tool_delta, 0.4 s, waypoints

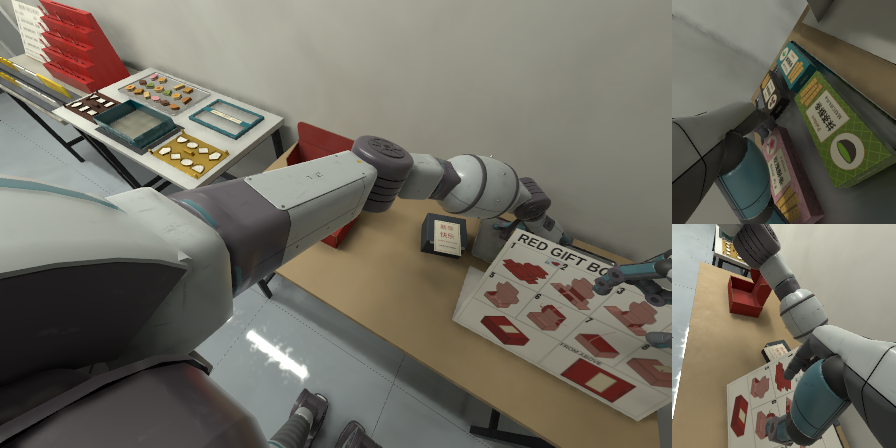R 449 386 110, -1 100 0, -40 0 92, 39, tips 21 17 153, 22 99 155, 8 54 93. L 619 699 439, 19 90 39, -89 -1 46, 119, tips 22 30 142, 30 -145 144, 6 -146 144. Base. Camera 721, 0 82 58, 100 0 0

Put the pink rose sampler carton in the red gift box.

R500500500500500500501t500500500i500500500m500500500 L500500500t500489507i500513509m500513509 B500500500
